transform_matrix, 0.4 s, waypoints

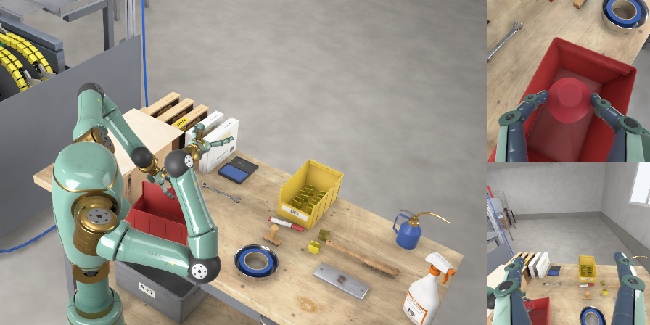R 329 -19 629, 62 78 -7, 79 -62 1, 83, tips 0 -50 96, 0 49 97. L 275 290 174, 59 -12 -80, -20 -98 0, 37, tips 0 24 96, 0 -23 97. Camera 55 -1238 1498, 23 76 -61, 97 -21 10
right matrix: 0.041 0.785 0.618 0.329 0.063 -0.619 0.783 -0.019 0.997 0.007 -0.074 0.629; gripper: 0.083; thumb: 0.000 -0.050 0.096; index: 0.000 0.049 0.097
left matrix: 0.783 -0.202 0.589 0.275 -0.160 -0.979 -0.122 0.290 0.601 0.001 -0.799 0.174; gripper: 0.037; thumb: 0.000 0.024 0.096; index: 0.000 -0.023 0.097

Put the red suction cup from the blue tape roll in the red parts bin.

right matrix: 0.039 0.785 0.618 0.329 0.062 -0.619 0.783 -0.019 0.997 0.007 -0.073 0.630
left matrix: 0.786 -0.188 0.589 0.257 -0.150 -0.982 -0.114 0.305 0.600 0.001 -0.800 0.169; gripper: 0.022; thumb: 0.000 0.017 0.095; index: 0.000 -0.012 0.095
